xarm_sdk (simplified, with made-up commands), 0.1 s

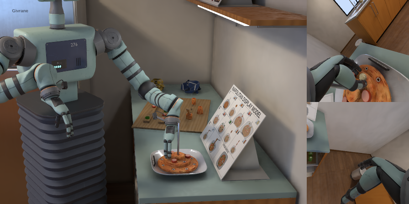R 420 -204 250, 0 0 -100, 100 0 0, 81, tips 13 -10 103, 18 89 104, 3 90 105. L 502 202 64, 0 0 -100, -70 71 0, 26, tips 12 -20 104, 17 -58 105, 3 -59 105. Base. Camera 1537 -735 752, -73 61 -32, 64 77 0
right.set_servo_cartesian([420.0, -204.0, 249.7, -179.9, 0.0, 90.0])
right.set_gripper_position(850)
right.move_thumb(12.7, -10.3, 103.3)
right.move_index(17.8, 89.0, 104.3)
right.move_middle(3.4, 89.6, 105.3)
left.set_servo_cartesian([502.0, 201.6, 64.0, 179.9, -0.2, -135.3])
left.set_gripper_position(278)
left.move_thumb(12.3, -19.6, 104.2)
left.move_index(17.3, -58.5, 105.5)
left.move_middle(3.4, -58.6, 105.5)
base.move(0.0, 0.0, 0.0)

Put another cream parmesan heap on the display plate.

right.set_servo_cartesian([419.9, -204.1, 249.7, -179.9, 0.0, 90.0])
right.move_thumb(12.6, -10.3, 103.3)
left.set_servo_cartesian([487.5, 214.6, 80.5, 179.8, -0.3, -133.8])
left.set_gripper_position(280)
left.move_thumb(12.2, -19.6, 104.1)
left.move_index(17.3, -58.5, 105.4)
left.move_middle(3.4, -58.1, 105.4)
base.move(-0.1, 0.0, 0.0)
